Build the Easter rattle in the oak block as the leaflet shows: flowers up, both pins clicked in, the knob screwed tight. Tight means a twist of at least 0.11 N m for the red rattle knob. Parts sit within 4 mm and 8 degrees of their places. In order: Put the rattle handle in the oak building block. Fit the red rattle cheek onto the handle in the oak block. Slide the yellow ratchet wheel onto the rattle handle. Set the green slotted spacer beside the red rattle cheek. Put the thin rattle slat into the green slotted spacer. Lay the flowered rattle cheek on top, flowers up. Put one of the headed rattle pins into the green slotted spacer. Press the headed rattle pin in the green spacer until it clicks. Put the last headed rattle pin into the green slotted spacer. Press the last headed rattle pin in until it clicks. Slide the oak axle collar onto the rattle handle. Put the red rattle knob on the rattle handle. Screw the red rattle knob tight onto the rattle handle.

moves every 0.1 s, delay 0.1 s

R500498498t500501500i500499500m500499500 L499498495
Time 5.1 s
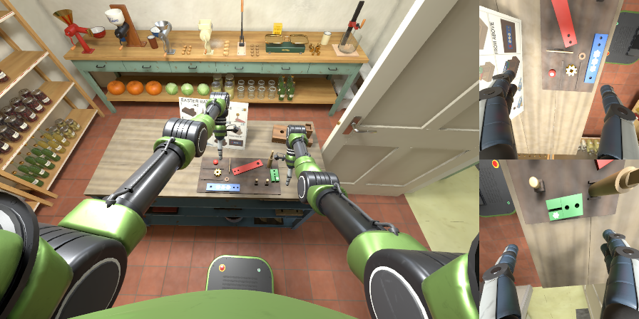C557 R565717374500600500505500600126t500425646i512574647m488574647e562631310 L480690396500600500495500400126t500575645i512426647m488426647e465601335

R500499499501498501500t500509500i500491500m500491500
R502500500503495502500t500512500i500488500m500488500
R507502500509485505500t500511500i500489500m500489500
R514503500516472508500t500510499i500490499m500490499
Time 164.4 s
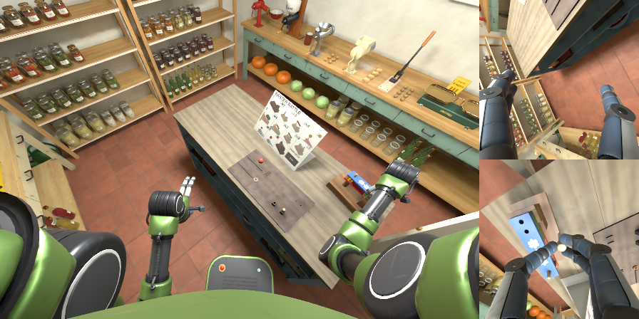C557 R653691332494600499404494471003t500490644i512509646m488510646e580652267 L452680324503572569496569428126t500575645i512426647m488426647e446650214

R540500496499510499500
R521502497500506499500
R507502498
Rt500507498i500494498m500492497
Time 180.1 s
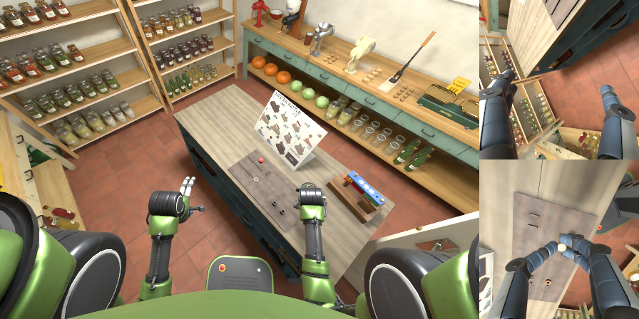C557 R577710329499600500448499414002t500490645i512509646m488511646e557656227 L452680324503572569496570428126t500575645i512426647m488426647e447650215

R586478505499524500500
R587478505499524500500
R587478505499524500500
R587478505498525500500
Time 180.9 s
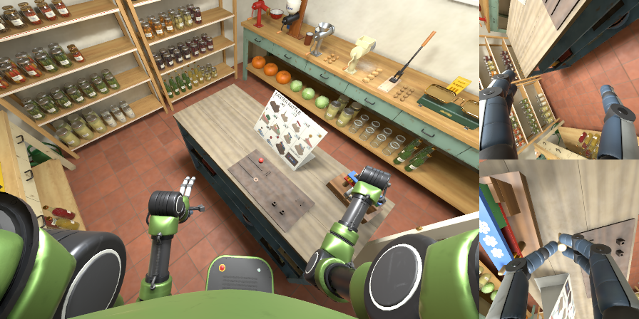C557 R632696333495600499411495454002t500490645i512509646m488511646e566657256 L452680324503572569496569428126t500575645i512426647m488426647e447650214

R585479505499524500500
R576485504499521500500
R562492503499518500500
R541499502
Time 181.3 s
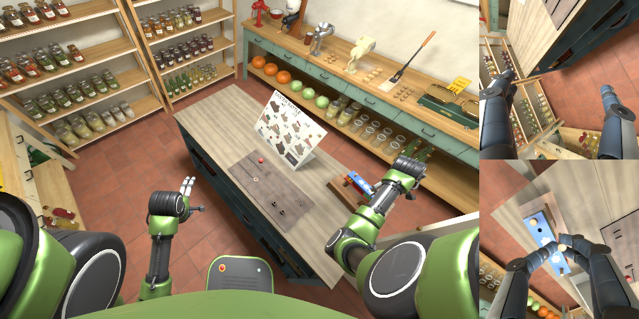C557 R659690334494600499403494478002t500490645i512509646m488511646e583651270 L452680324503572569496569428126t500575645i512426647m488426647e446650214

R522502500500507499500
R507502500
hold
R499500499500500499500
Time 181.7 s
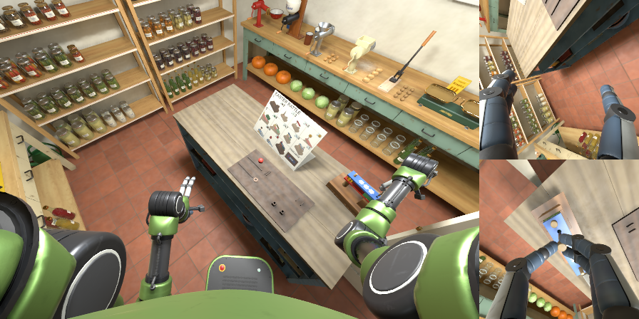C557 R667691335494600499401494486002t500490645i512509646m488511646e590647275 L452680324503572569496569428126t500575645i512426647m488426647e446650214

hold
hold
hold
hold
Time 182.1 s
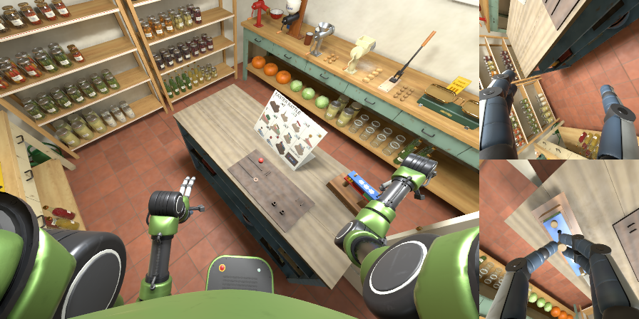C557 R667691335494600499401494486002t500490645i512509646m488511646e590647275 L452680324503572569496569428126t500575645i512426647m488426647e446650214

hold
R498498499
R498497499
hold
R498498499
hold
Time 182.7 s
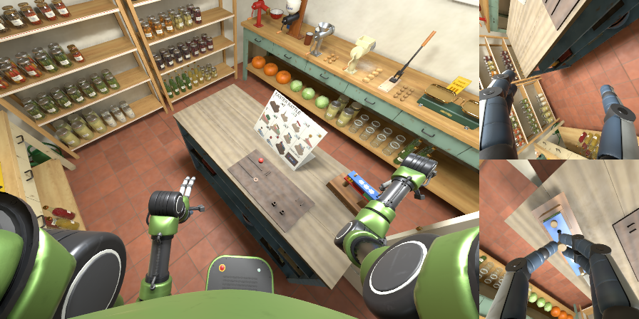C557 R667691335494600499401494486002t500490645i512509646m488511646e590647275 L452680324503572569496569428126t500575645i512426647m488426647e446650214

hold
R499501498
R499503498
R500505498
R500506499t500507498m500492497
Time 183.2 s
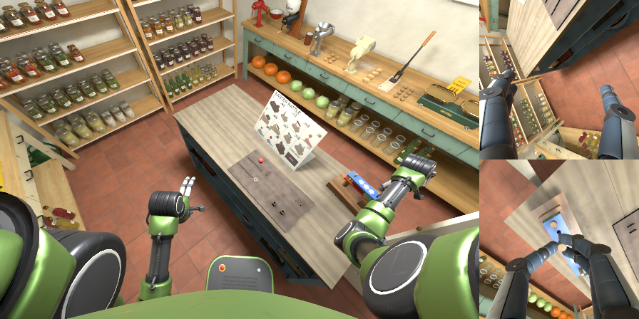C557 R667692335494600499401494486002t500490645i512509646m488511646e590647275 L452680324503572569496569428126t500575645i512426647m488426647e446650214

hold
hold
hold
hold
hold
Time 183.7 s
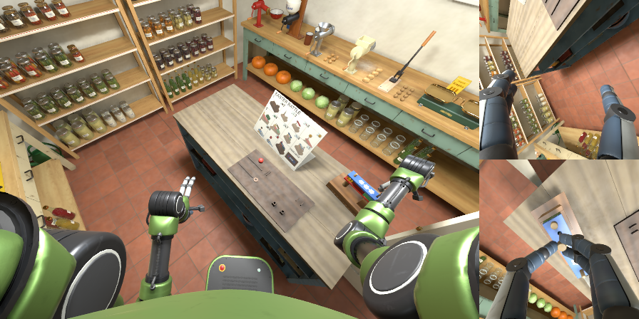C557 R667693335494600499401494486003t500490645i512509646m488511646e590647275 L452680324503572569496569428126t500575645i512426647m488426647e446650214

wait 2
R499499499500500499500
R499500498500500497500
R498501498500500496500
R498502499
hold
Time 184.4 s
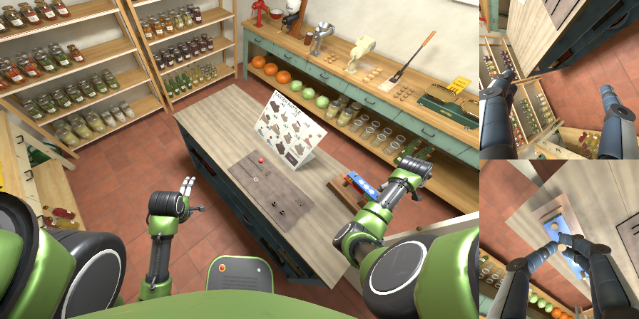C557 R667694335497600499401497486003t500490645i512509646m488511646e589648274 L452680324503572569496569428126t500575645i512426647m488426647e446650214

R499502499
R499503499
R500504499
R500505499
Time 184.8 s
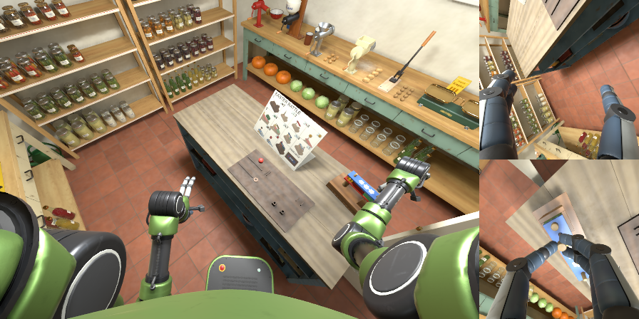C557 R667695335498600499401498486003t500490645i512509646m488511646e588648274 L452680324503572569496569428126t500575645i512426647m488426647e446650214

R500506499
R499506499
R499506499
R499506499
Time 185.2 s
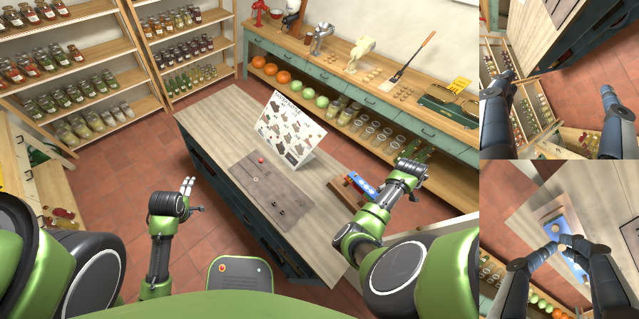C557 R667697335498600499401498486003t500490645i512509646m488511646e588648274 L452680324503572569496569428126t500575645i512426647m488426647e446650214

R499507499
R499507499
R499507499
R499506499
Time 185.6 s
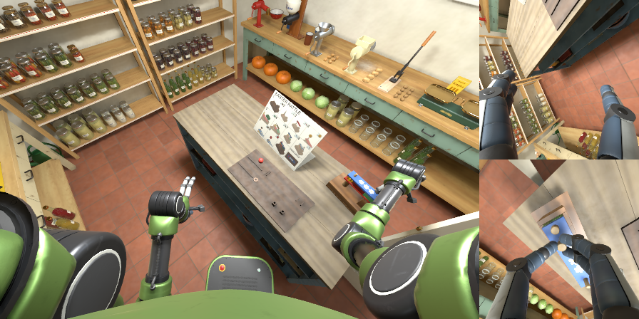C557 R667700335498600499401498486003t500490645i512509646m488511646e588648274 L452680324503572569496569428126t500575645i512426647m488426647e446650214

R499506499
R499506499
R499506499
R499506499
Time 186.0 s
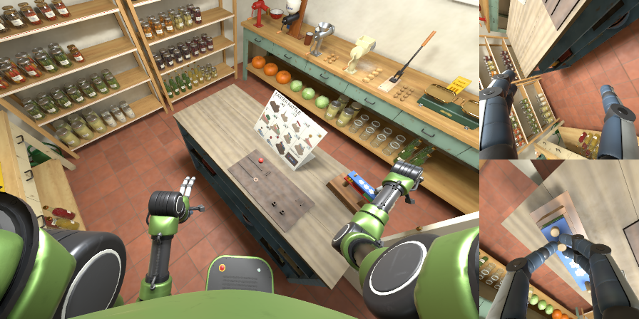C557 R667702335498600499401498486003t500490645i512509646m488511646e588648274 L452680324503572569496569428126t500575645i512426647m488426647e446650214

R499505499
R499504499
hold
hold
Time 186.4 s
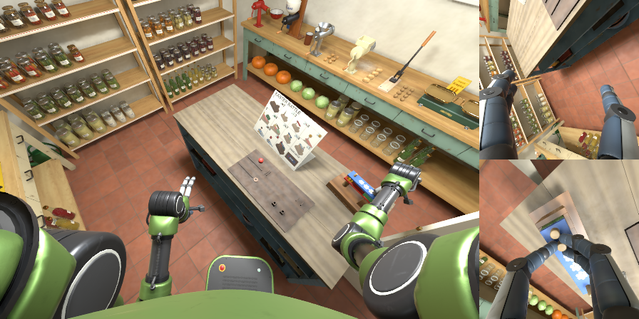C557 R667704335498600499401498486003t500490645i512509646m488511646e588648274 L452680324503572569496569428126t500575645i512426647m488426647e446650214

hold
Rt500506498i500496499m500494498
Rt500502499i500498499m500498499
Rt500499500i500501500m500501500
Rt500498500i500502500m500502500
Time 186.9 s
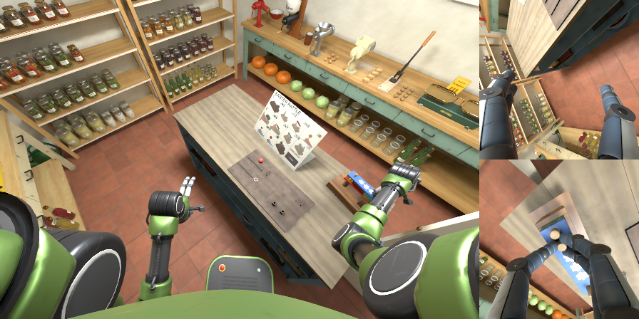C557 R667704335498600499401498486003t500490645i512509646m488512646e588648274 L452680324503572569496569428126t500575645i512426647m488426647e446650214

R499499499t500496500i500503500m500503500
Rt500495500i500504500m500504500
Rt500492500i500508500m500507500
Rt500492500i500506500m500505500
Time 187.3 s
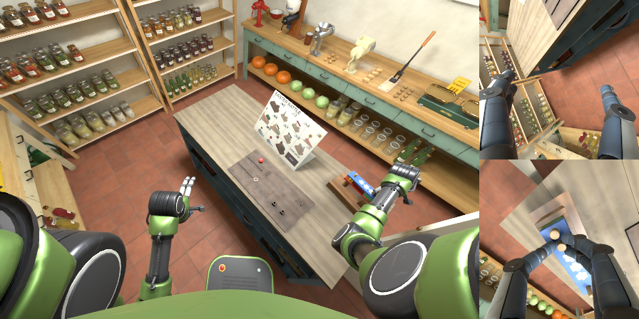C557 R667704335498600499401498486011t500486645i512513646m488516646e588648273 L452680324503572569496569428126t500575645i512426647m488426647e446650214

Rt500492500m500501500
Rm500499500
R499498499
R499495499t500502500
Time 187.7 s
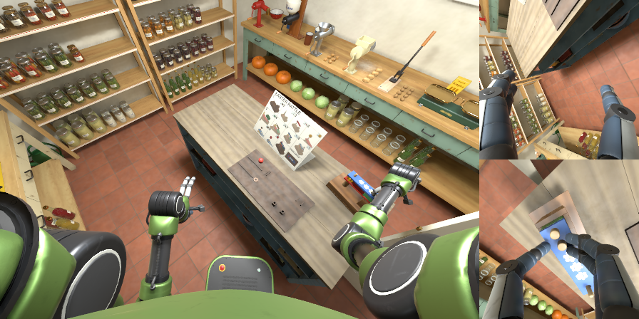C557 R667704335498600499401498486023t500478645i512518646m488518646e588648273 L452680324503572569496569428126t500575645i512426647m488426647e446650214

R498491499t500503500
R495488499
R492486498t500502500
R486489498501500499500
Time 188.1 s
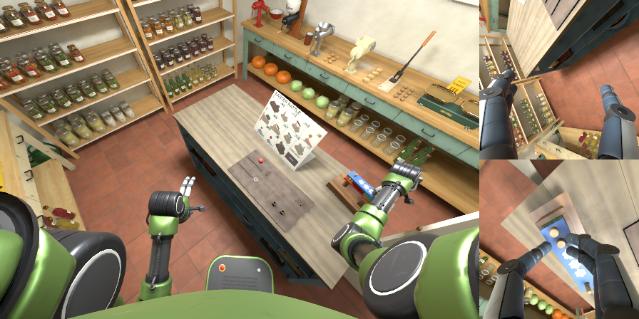C557 R667702335498600499401498486021t500480645i512518646m488518646e588648273 L452680324503572569496569428126t500575645i512426647m488426647e446650214

R482494497501500498500
R484501498
R489506498
R495509499
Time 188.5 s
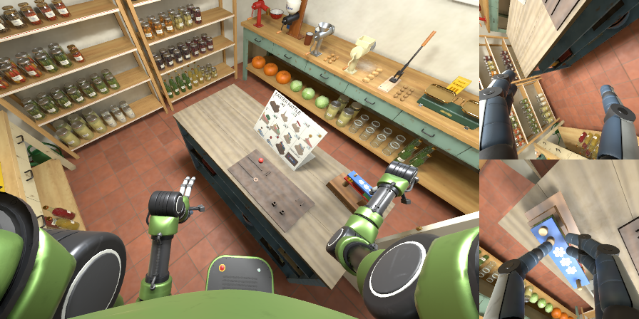C557 R662700334500600500401500486020t500481645i512518646m488518646e584650271 L452680324503572569496569428126t500575645i512426647m488426647e446650214

R497511499
R498511498
R498512498
Rt500498502
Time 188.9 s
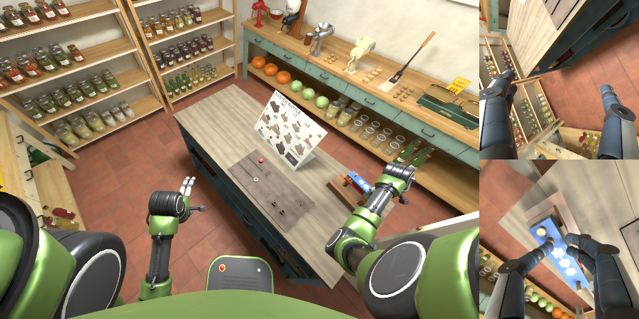C557 R662702335501600500401501486018t500483644i512518646m488518646e584651271 L452680324503572569496570428126t500575645i512426647m488426647e447650215

Rt500497502
Rt500496503
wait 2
R497504498t500495503
R497497498t500494503
R498489498t500495503
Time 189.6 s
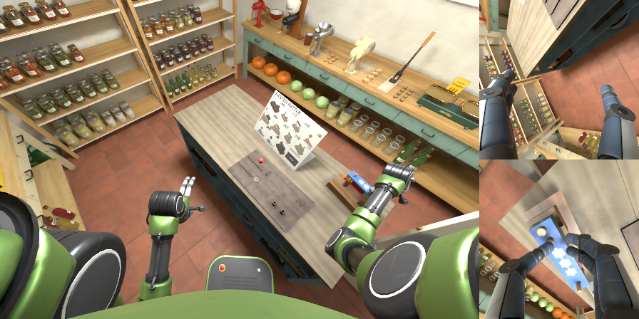C557 R662701335502600500401502486018t500482645i512518646m488518646e584651271 L452680324504572569496570428126t500575645i512426647m488426647e447650215

R499482499t500496502
R500482499t500499500
Rt500503498
hold
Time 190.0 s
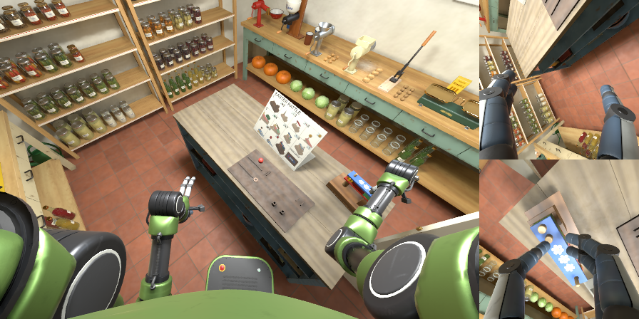C557 R661698334500600500401500486024t500477647i512518646m488518646e583651270 L452680324503572569496569428126t500575645i512426647m488426647e446650214

hold
hold
hold
hold
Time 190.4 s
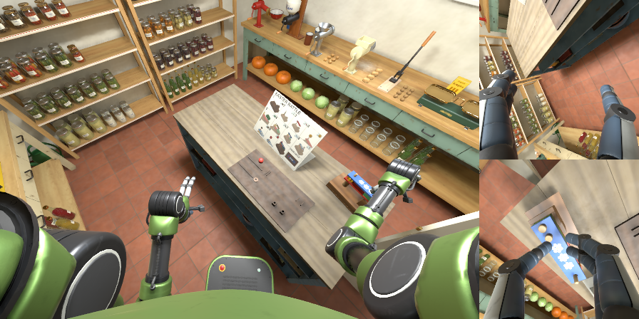C557 R661696334500600500401500486020t500480645i512518646m488518646e584651271 L452680324503572569496569428126t500575645i512426647m488426647e446650215

Rm500501500
Rt500492503i500508503m500508503
Rt500475505i500525505m500525505
Rt500460503i500539503m500539503
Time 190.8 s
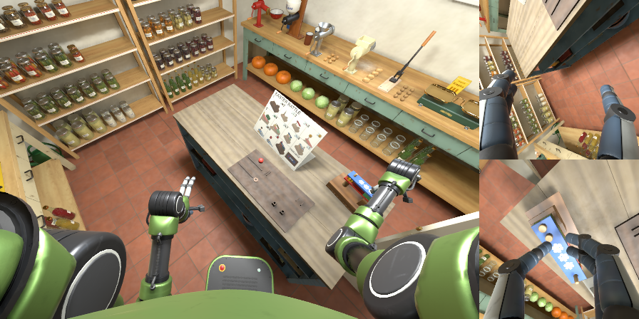C557 R661697334500600500401500486023t500479646i512519647m488520647e583651271 L452680324503572569496569428126t500575645i512426647m488426647e446650214

Rt500454497i500547497m500547497
Ri500535495m500535495
Rt500481496
Rt500493498
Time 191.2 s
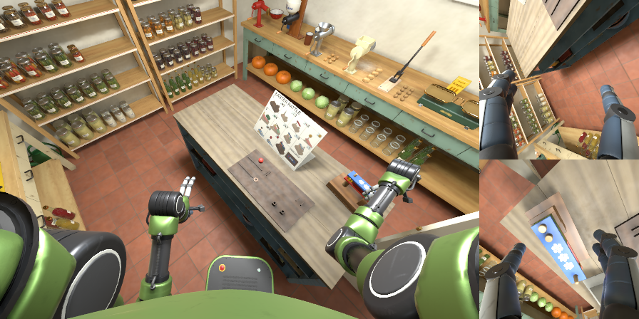C557 R661697334500600500401500486117t500432647i512567649m488567649e583651271 L452680324503572569496569428126t500575645i512426647m488426647e446650214

hold
R498499499t500504500i500496500m500496500
R495499500500499500500t500512500i500488500m500488500
R488500503500497500500
R470503508500492500500t500511499i500490499m500490499
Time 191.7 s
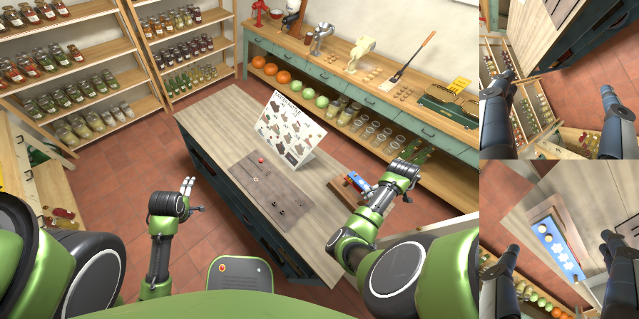C557 R661696334500600500401500486121t500430646i512568647m488568647e583651271 L452680324503572569496569428126t500575645i512426647m488426647e446650214

R451505514500487500500t500510499i500490499m500490499
R434507519500482500500t500511500i500489500m500489500
R425508522501479500500t500512500i500488500m500488500
R420510522501478500500t500513498i500487498m500487498
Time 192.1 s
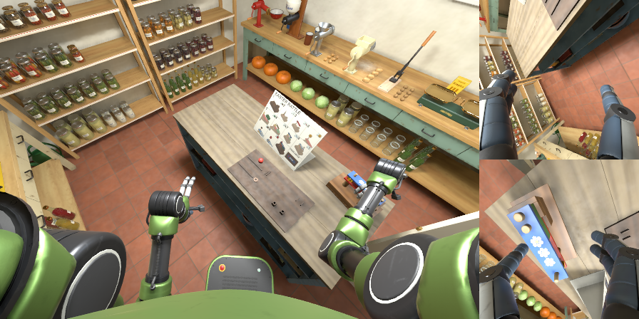C557 R648698338500600500403500474093t500444645i512555646m488555646e576653268 L452680324503572569496569428126t500575645i512426647m488426647e446650214

R419512523501478500500t500512494i500488494m500488494
R420516523500478500500t500513488i500487488m500487488
R421520523500478501500t500509492i500494496m500494496
R422522523500478501500t500509498i500494499m500494499
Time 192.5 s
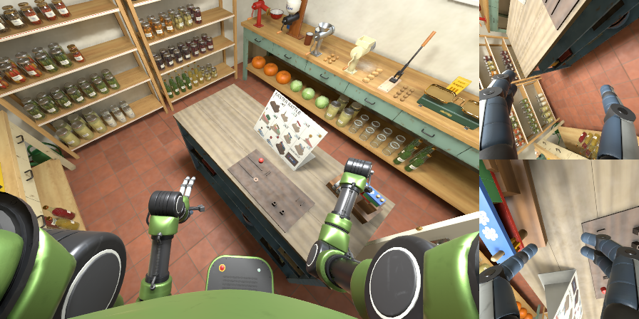C557 R622702346501600500413501451061t500460640i512538641m488538641e567656261 L452680324503572569496569428126t500575645i512426647m488426647e447650215

R422524522500478501500t500504493i500497493m500497493
R422525522500478501500i500498493m500498493
R422525522501478501500t500500494i500499493m500499493
R422525523501478501500t500502498i500499499m500499499
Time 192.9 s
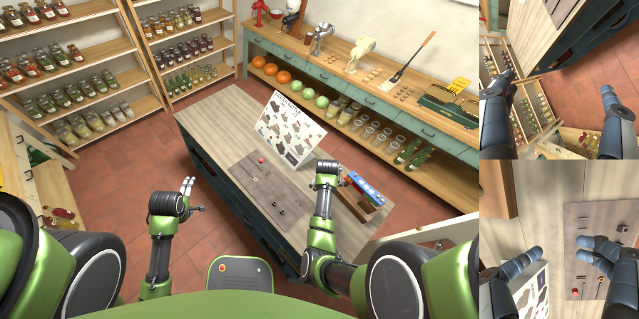C557 R597710354501600499428500431047t500468631i512532633m488532633e562657258 L452680324503572569496569428126t500575645i512426647m488426647e446650214

R422525523501478501500t500510496i500492497m500492497
R422525523501478501500t500499500i500500499m500500499
R422525523501478501500
R422525523500479501500
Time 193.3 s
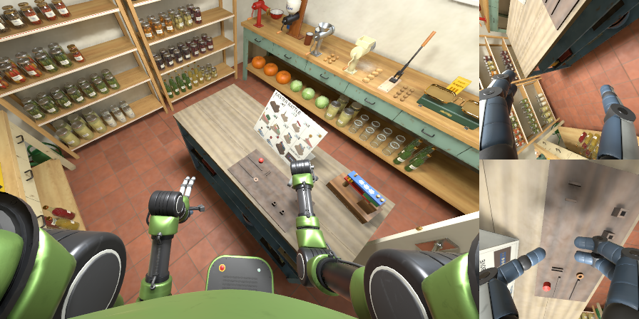C557 R571718361501600500447500415038t500473628i512528630m488528630e559656261 L452680324503572569496569428126t500575645i512426647m488426647e447650215

R422525523500479501500
R422524523500479501500
R425524522501479501500
R436525519501482501500
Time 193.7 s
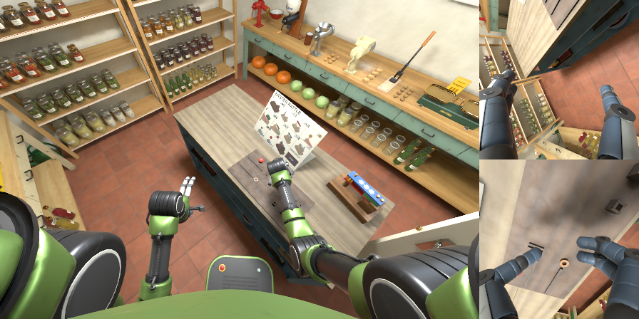C557 R546727369501600499469500405048t500467630i512532631m488532631e555655269 L452680324503572569496569428126t500575645i512426647m488426647e447650214

R450525515501486501500
R469520509501491501500
R485513505
R495506501
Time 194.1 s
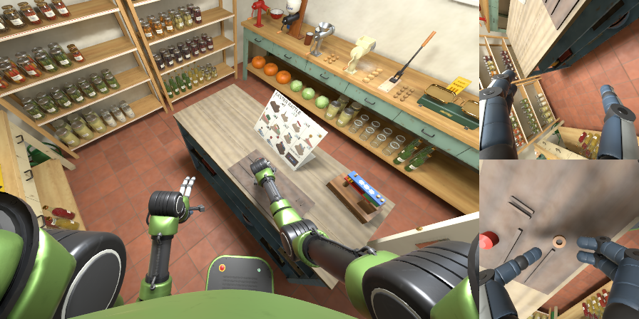C557 R528735374501600500487500401048t500467630i512532631m488532631e549651278 L452680324503572569496569428126t500575645i512426647m488426647e447650214

hold
hold
hold
hold
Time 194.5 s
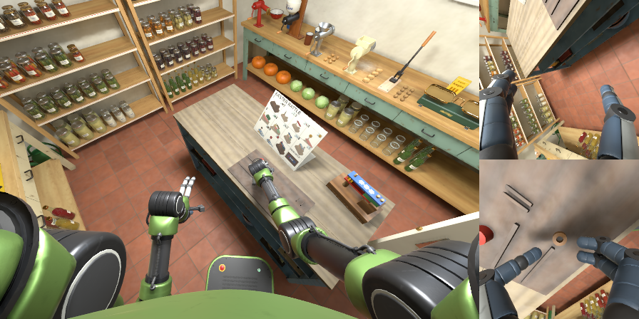C557 R526737375500600500488500401048t500467630i512532631m488532631e548650280 L452680324503572569496569428126t500575645i512426647m488426647e447650214

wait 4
R502500499
hold
hold
hold
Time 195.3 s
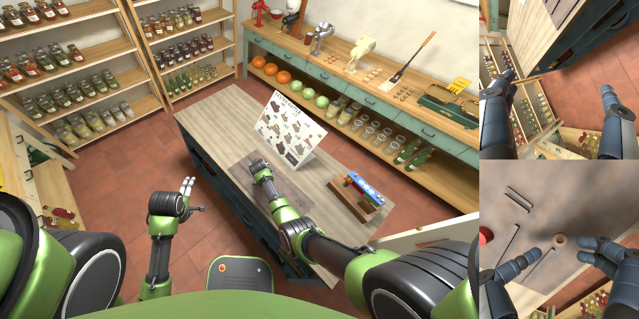C557 R527737375500600500488500401048t500467630i512532631m488532631e548650280 L452680324503572569496569428126t500575645i512426647m488426647e447650214

hold
R500503499t500505500i500495500m500495500
R500508499
R501516499t500505500i500495500m500495500
R501522500i500499500m500499500
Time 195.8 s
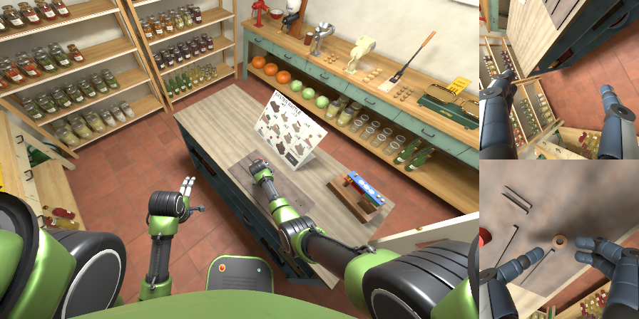C557 R527738375500600500488500401040t500471630i512528631m488528631e548650280 L452680324503572569496569428126t500575645i512426647m488426647e447650214

R501521500t500506498i500496499m500496499
R500516499t500502499i500498500m500498500
R500508499t500506498i500495499m500495499
R500503499500500500500t500499501i500500501m500500501
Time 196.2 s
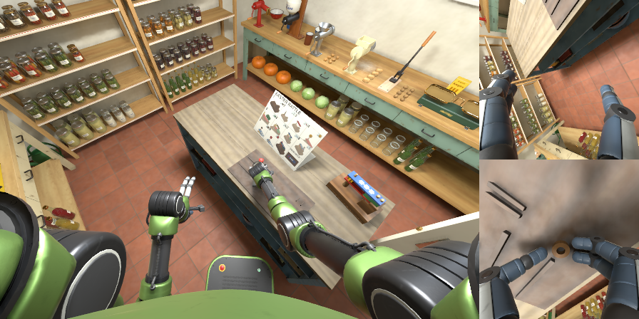C557 R527745375500600500488500401033t500475628i512525630m488525630e547648284 L452680324503572569496569428126t500575645i512426647m488426647e447650214

Rt500498501
hold
Rt500497502
Rt500497502
Rt500504501i500495500m500495500
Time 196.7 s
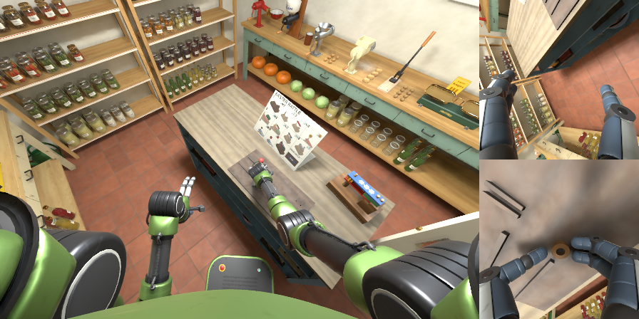C557 R527745375500600500488500401033t500475629i512525631m488525631e547648285 L452680324503572569496570428126t500575645i512426647m488426647e447650214

hold
Rt500505500i500494499m500495499
Rt500505500i500495500m500495500
Rt500505500i500495500m500495500
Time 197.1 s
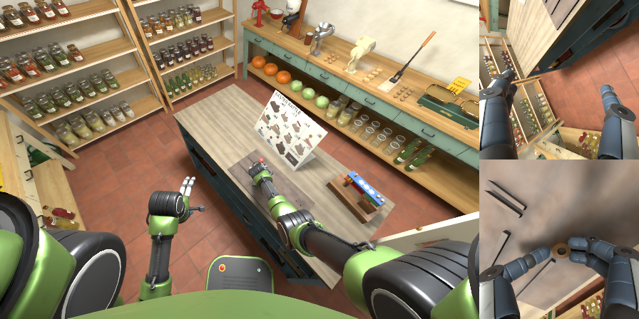C557 R527745375500600501488501401024t500479629i512520631m488520631e547648285 L452680324503572569496569428126t500575645i512426647m488426647e447650214

Rt500504500i500495500m500495500
Rt500499501i500495500m500499500
Rt500501499i500499499m500499499
Rt500503498i500498498m500498498
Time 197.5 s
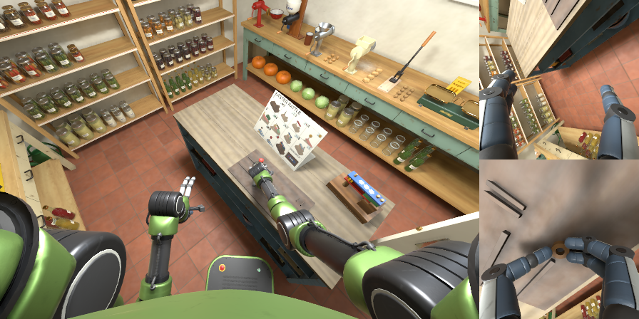C557 R527745375500600501488501401018t500482629i512516631m488517631e547648285 L452680324503572569496569428126t500575645i512426647m488426647e447650214

Ri500499498
Rt500504499m500497499
hold
hold
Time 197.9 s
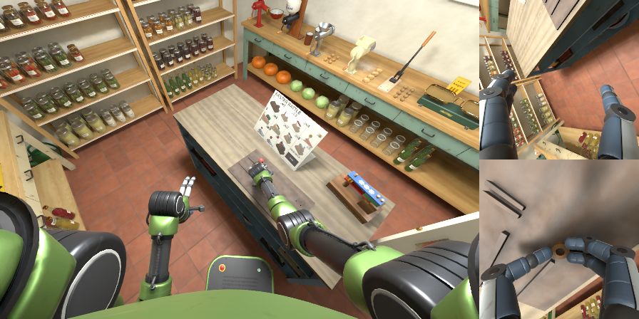C557 R527745375500600500488500401017t500483628i512516630m488517630e547648285 L452680324503572569496569428126t500575645i512426647m488426647e447650214

Rt500501500i500499500m500498500
Rt500499500i500499500m500500499
Rt500498500i500501500m500501500
Rt500497500i500503500m500503500
Rt500497500m500503500
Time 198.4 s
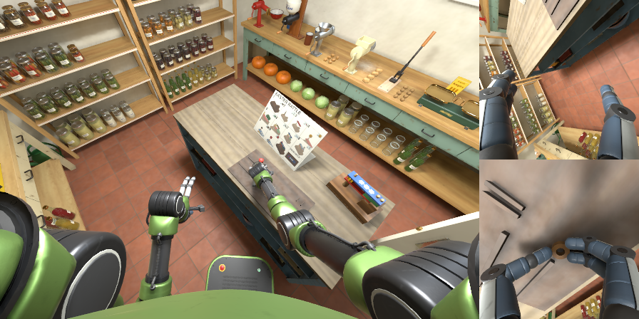C557 R527745375500600500488500401019t500482628i512517630m488518630e547648285 L452680324503572569496569428126t500575645i512426647m488426647e447650214

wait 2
Rt500498501
hold
R500499499t500498501
R499499499
Rt500498501
hold
R500500499
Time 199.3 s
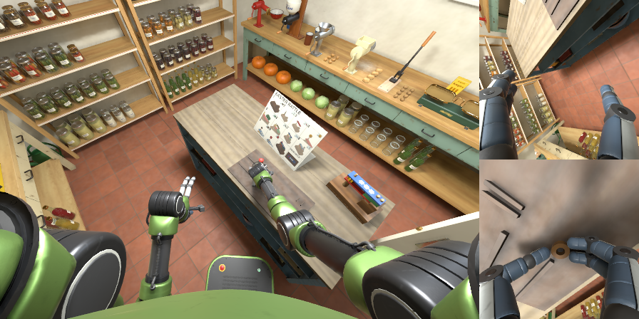C557 R527745375500600500488500401024t500479629i512519630m488521630e547648285 L452680324503572569496569428126t500575645i512426647m488426647e447650214

Rt500499500
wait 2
Rt500503501i500495500m500495500
hold
Rt500504501i500495500m500495500
Rt500504501i500495500m500495500
